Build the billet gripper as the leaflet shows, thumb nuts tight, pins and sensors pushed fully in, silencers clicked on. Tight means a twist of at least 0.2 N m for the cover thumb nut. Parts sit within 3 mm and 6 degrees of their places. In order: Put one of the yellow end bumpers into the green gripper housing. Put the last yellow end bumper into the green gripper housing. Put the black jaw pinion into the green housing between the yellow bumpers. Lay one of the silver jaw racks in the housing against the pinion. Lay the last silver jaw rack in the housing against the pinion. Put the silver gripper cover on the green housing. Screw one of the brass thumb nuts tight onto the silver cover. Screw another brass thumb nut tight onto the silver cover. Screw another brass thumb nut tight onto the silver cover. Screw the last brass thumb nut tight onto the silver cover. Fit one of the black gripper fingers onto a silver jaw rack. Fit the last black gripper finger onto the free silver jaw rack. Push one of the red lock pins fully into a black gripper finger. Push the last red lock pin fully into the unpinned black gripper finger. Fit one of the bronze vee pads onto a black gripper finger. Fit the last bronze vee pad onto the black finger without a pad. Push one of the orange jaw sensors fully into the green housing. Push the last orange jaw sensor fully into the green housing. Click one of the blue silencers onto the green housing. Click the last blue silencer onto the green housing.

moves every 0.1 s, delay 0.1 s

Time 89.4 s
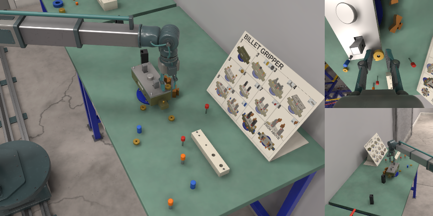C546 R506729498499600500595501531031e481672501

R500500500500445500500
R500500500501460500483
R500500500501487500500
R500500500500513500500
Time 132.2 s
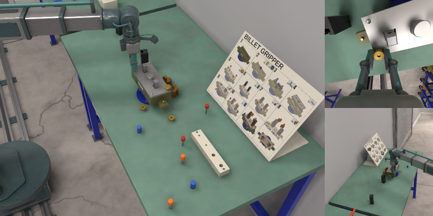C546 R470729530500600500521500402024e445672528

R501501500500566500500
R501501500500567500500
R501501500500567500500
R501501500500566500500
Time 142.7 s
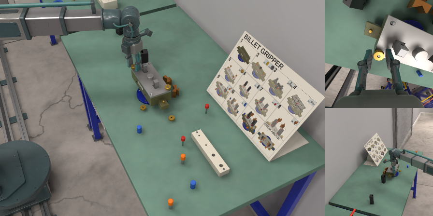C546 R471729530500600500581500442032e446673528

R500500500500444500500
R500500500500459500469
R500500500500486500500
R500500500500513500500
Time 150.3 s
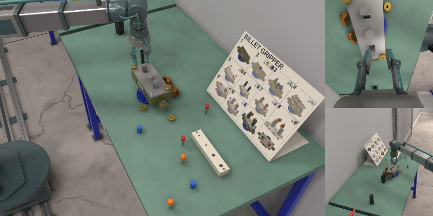C546 R480713517500600500411500454034e455659518

R521503472500442500500
R521503473499442500500
R521503473499442499500
R521503473500442499500
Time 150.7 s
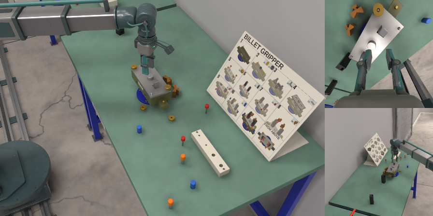C546 R487714507500600500464500407034e463660509

R520503472500442500500
R521503472500442500500
R521503473499442500503
R521502473499442500500
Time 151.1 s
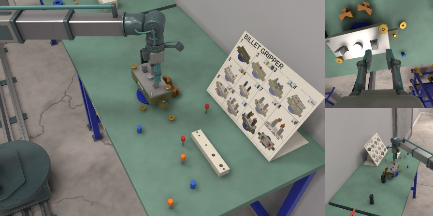C546 R495715497500600500535500406034e470661500

R521502473499442500500
R521502472500442500500
R520504472500443500500
R518508475500447500500
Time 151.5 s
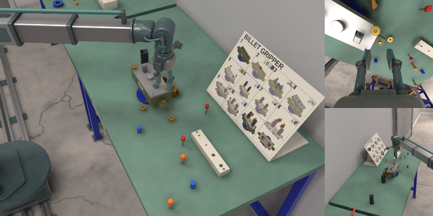C546 R501716488500600500584500446037e478661491

R516513479500454499500
R512522485500466499500
R508532490500478500500
R504540495500489500500
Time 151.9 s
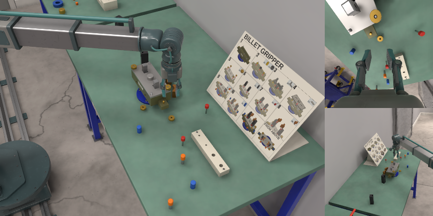C546 R508721478500600500599500510037e484665483

R502545498
R500544500
R500539500
R500529500
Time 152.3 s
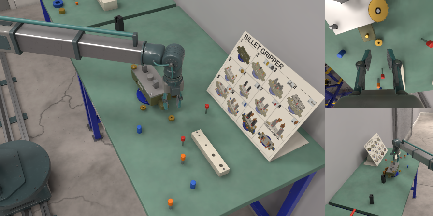C546 R509736477500600501598500520037e485679482

R500520500
R500510500
hold
hold
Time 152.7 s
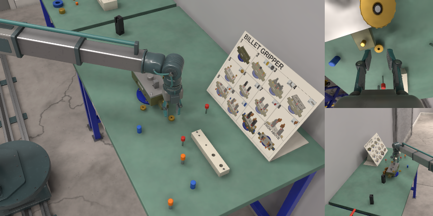C546 R509745477500600500598500520037e485686482

hold
R500504500
R500508500
R500513500
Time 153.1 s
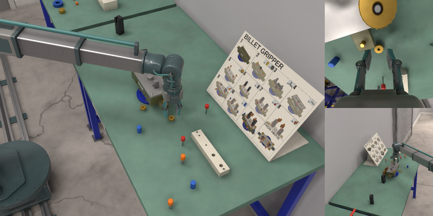C546 R509745477500600500598500520037e485687482

R500516500499499500500
R500516500
R500512500
R500507500
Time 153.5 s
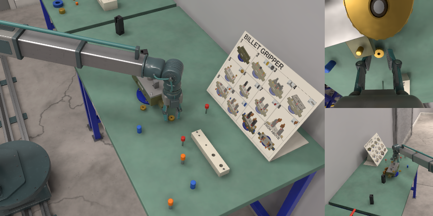C546 R509751477500600500598500521037e485691483

hold
hold
R500500500500500501477
hold
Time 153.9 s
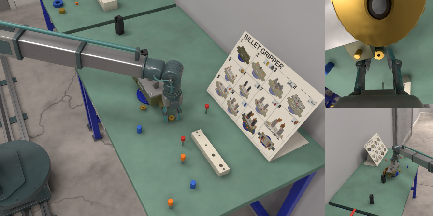C546 R509752477500600500598500521037e485693483

hold
hold
hold
hold
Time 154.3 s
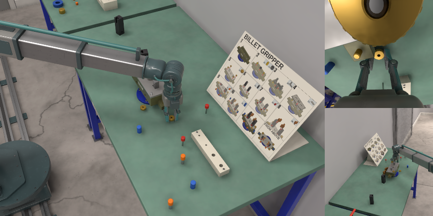C546 R509752477500600500598501521024e485693483

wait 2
R500495500
R500488500
R500477500
R499467500
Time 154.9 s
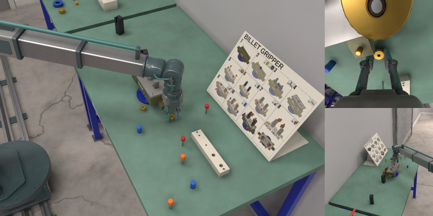C546 R509750477500600500598501521024e485691483

R497457502500497500500
R494453504500493500500
R488454508500484500500
R480458513500474500500
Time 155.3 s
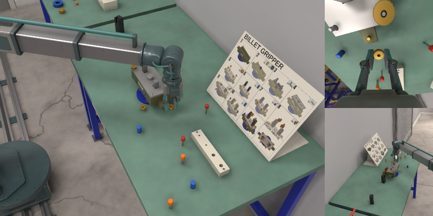C546 R508734478500600499597500526024e484679483

R471463518500463500500
R465469522500456500500
R465478522500455501500
R469488520500460501500
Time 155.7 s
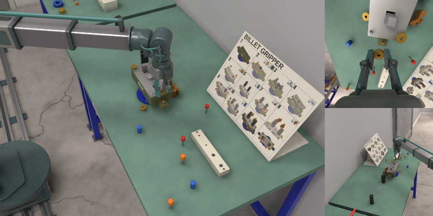C546 R498721485500600499575500567024e475667489

R477500514500470501500
R485509509500480500500
R493513505500490500500
R498512502
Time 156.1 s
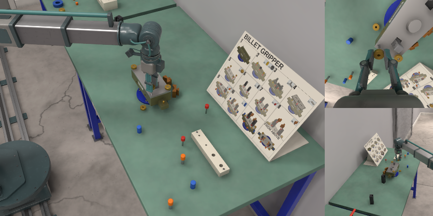C546 R490721490500600499547501588024e465665494

R500507501
R500503500
hold
hold
R500501499
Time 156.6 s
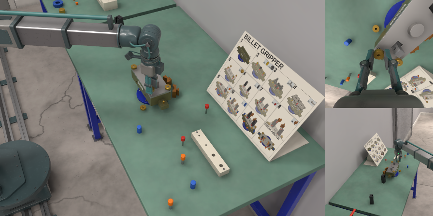C546 R489724490500600499545501589024e465668495

R500503499500500499500
R500505499
R500506500
R500506500
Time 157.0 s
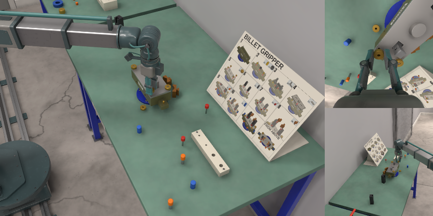C546 R489725490501600499545501589024e464669495

R500506500
R500506500
R500506500
R500504500
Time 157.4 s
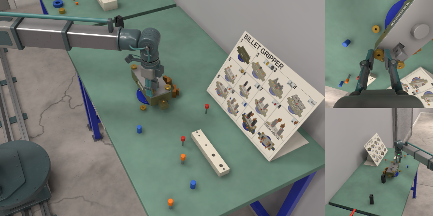C546 R490728490501600499545500589024e464671494

hold
hold
R500502499500512500500
R500502499500527500500
R500502499500545500500
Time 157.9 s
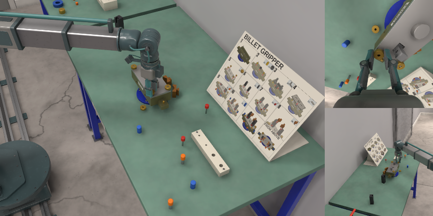C546 R489728490501600499548500588024e464671494

R500502499500559500500
R500502500500568501500
R500502500500571501500
R500502500500571500500
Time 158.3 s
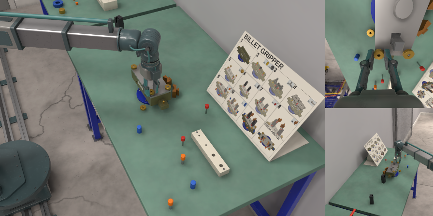C546 R489728490500600499592500540024e465672494

R500502499500571500500
R500502499500571500500
R500502499500571501500
R500502500500571501500
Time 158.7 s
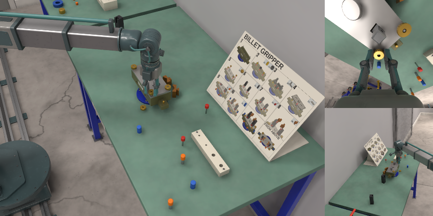C546 R489728490500600500589500455024e465672494

R500502500500572500500
R500502500500572500500
R500502500500572500500
R500502500500571500500
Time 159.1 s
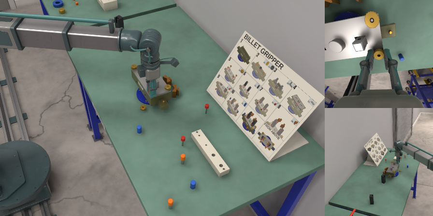C546 R489728490499600500521500402024e465672494

R500502499500571500500
R500502499500571500500
R500502499500571500500
R500502499500571500500
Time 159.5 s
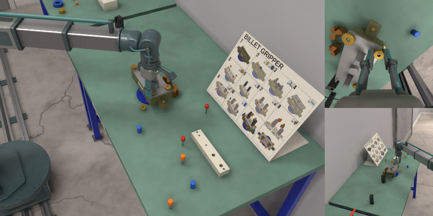C546 R489728490500600501438500422024e465672494

R500502499500572500500
R500502499500572500500
R500502499500572500500
R500502499500571500500
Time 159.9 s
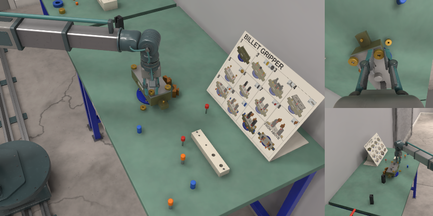C546 R489728490500600501400500499024e465672494

R500502499500571500500
R500502499500571500500
R500502499500570500500
R500502499500559500500
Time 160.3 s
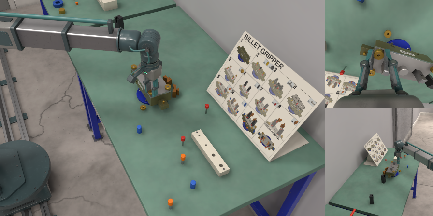C546 R489728490501600501435500576023e464672494

R500502499500546500500
R500502499499527500500
hold
hold
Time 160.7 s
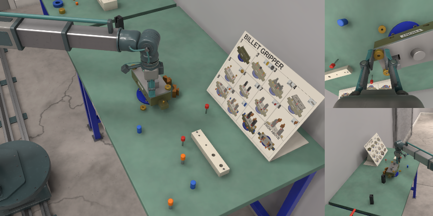C546 R489728490501600500490500600023e464672494

R500502499500501500500
hold
hold
R500500500
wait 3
R500501499500489500510
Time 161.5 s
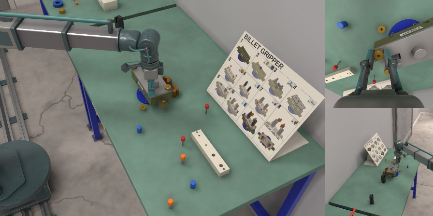C546 R489728490501600500493500600023e464672494

R500502499500475500508
R500502499500458500500
R500502500500445500500
R500500500500437500500
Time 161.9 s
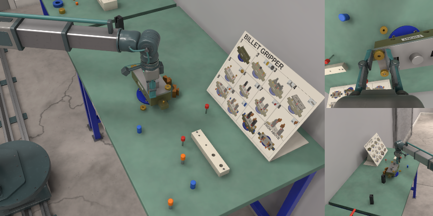C546 R489728490501600500475500597029e464672494

R500500500500434500500
R500500500499434500500
R500500500499434500500
R500500501499434500500
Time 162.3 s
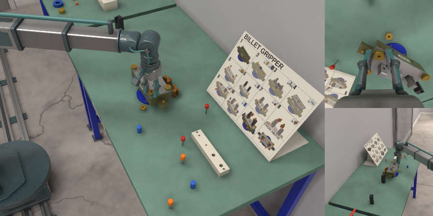C546 R489729490501600501414500552032e464672494

R500500500500434501500
R500500500500434501500
R500500500500433500500
R500500500500433500500
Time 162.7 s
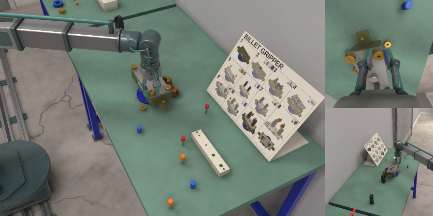C546 R489729490500600500407500462032e465672494

R500500500500434500500
R501500500500434500500
R500500500500434500500
R500500500500434500500
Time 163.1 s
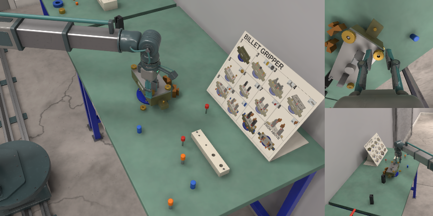C546 R489729490500600500466500406032e465672494

R500500500500434500500
R500500500500434500500
R500500500500433500500
R500500500500433500500
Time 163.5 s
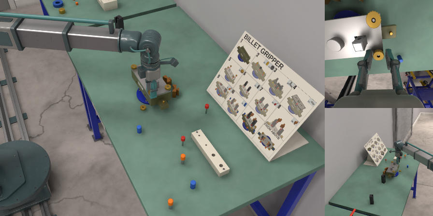C546 R489729490500600500546500411032e465672494

R500500500500434500500
R500500500500434500500
R500500500500434500500
R500500500500434500500
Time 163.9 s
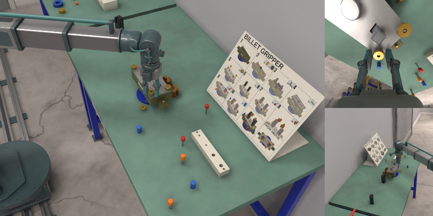C546 R489729490500600500593500464032e465672494

R500500500500434500500
R500500500500434500500
R500500500500435500500
R500500500500445500500
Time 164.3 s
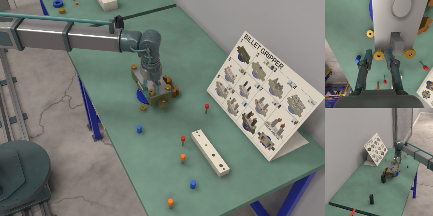C546 R489729490500600500584500554032e465672494

R500500500500460500483
R500500500500487500500
R500500500500513500500
R500500500500538500500
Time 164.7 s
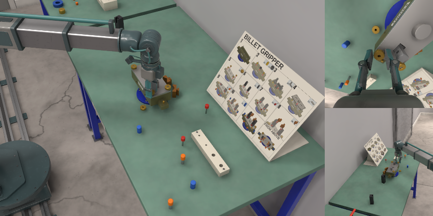C546 R489729490500600500546500589029e465672494

R500500500500555500500
R500500500500564500500
R500500500500566500500
R500500500500566500500
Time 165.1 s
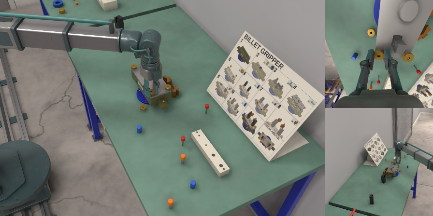C546 R490729490500600500582500557023e465672494

R500500500500566500500
R500500500500566500500
R500500500500566500500
R500500500500566500500
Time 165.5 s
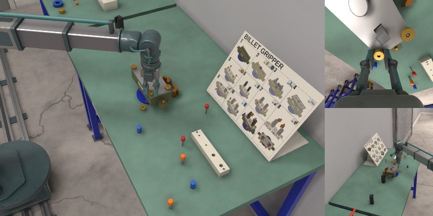C546 R489729490500600500598500479023e465672494

R500500500500567500500
R500500500500567500500
R500500500500567500500
R500500500500566500500
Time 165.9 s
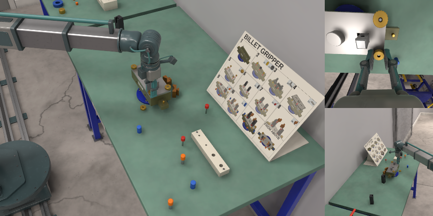C546 R489729490500600500550500413023e465672494

R500500500500566500500
R500500499500566500500
R500500499500566500500
R500500499500566500500
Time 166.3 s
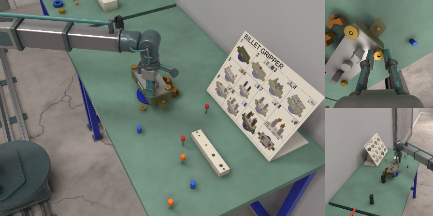C546 R489729490500600500460500408023e465672494

R500500499500567500500
R500500499500567500500
R500500499500567500500
R500500499500566500500
